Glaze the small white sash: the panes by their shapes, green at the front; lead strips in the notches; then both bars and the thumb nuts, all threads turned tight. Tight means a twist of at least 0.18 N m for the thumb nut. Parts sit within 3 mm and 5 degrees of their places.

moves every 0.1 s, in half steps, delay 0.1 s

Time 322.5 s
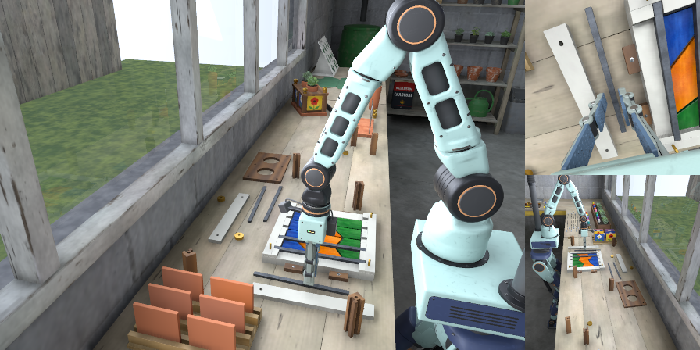C526 R533668450500600500529500596026e566517437

R498522499
R500514500
R500508500
R500504500
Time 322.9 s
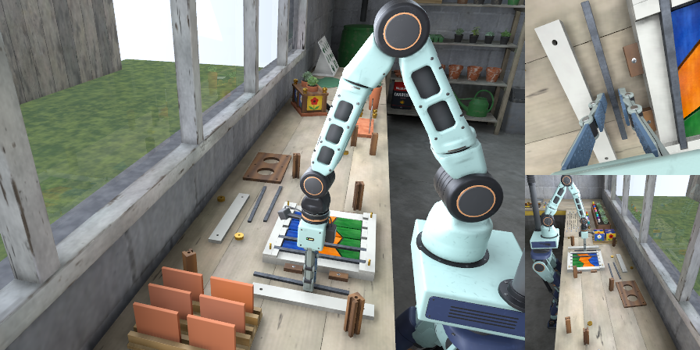C526 R533672450500600500529500596026e562519438

hold
hold
R500500500500500500474
hold
hold
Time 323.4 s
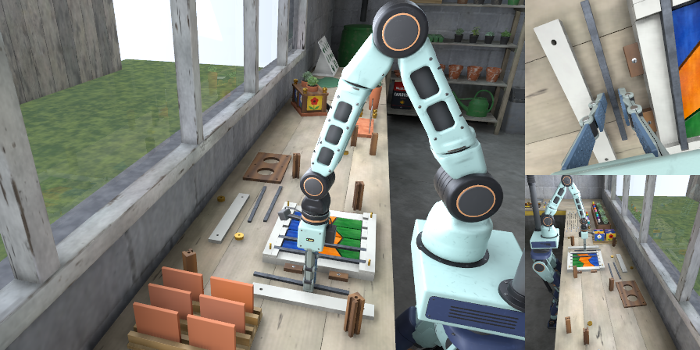C526 R533672449500600500529500596018e562519438

hold
hold
hold
R500498500
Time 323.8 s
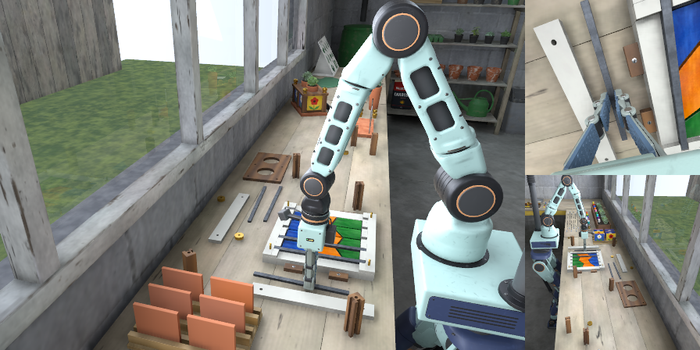C526 R533672449500600500529500596011e562519438

R500492500
R499480502
R490444512
R478410526
R461406548
